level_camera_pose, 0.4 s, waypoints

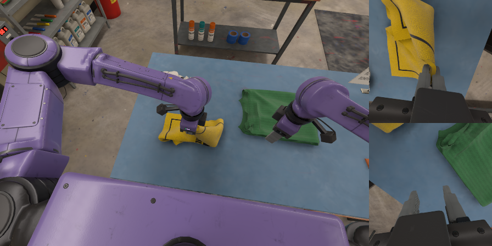R 310 510 222, 0 100 0, 65 0 76, 47. L 21 530 244, 0 100 0, -24 0 -97, 7. Base. Head 9 63. Camera 1535, 0 89 45, 100 0 0
R577628305500600500565500576047 L505633311500600500476500403007 B500500500 E500500

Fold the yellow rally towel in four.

L498641304500600500500500400006 E500499
